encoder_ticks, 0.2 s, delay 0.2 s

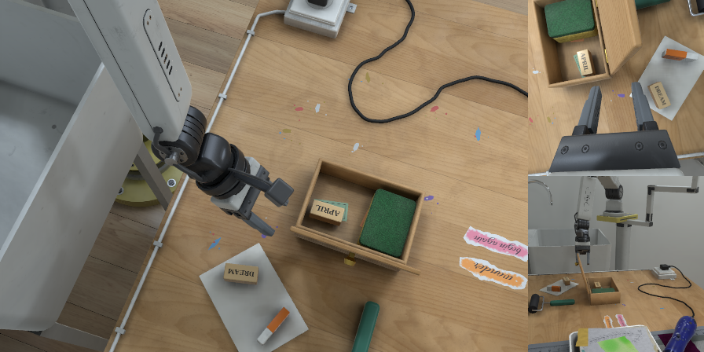R joints -11 52 111 -45 -26 -161, 589 150 865, 48 41 -77, 64 -76 0, 37. Camera 791 47 1600, -33 15 -93, 43 91 0
1926,2641,3313,1533,1754,212,37

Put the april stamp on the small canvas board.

1830,2720,3234,1597,1734,178,37
